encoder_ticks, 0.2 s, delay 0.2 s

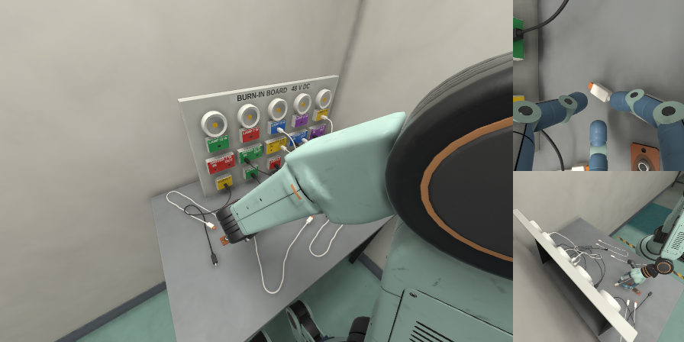R joints -17 -4 136 97 -36 125, 419 -17 847, 54 -41 -74, -58 46 -68, 26, tips 0 -21 146, 19 11 146, -18 10 147. Torso joints 87. Base. Head -31 39. Camera 74 165 1344, 66 -41 -63, -52 -85 0
1857,2005,3600,3148,1634,3473,26,0,-21,146,19,11,146,-18,10,147,87,0,0,2048,1690,2491

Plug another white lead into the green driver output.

1915,2044,3583,3077,1691,3489,26,0,-21,146,19,11,146,-19,11,147,87,0,0,2048,1691,2491
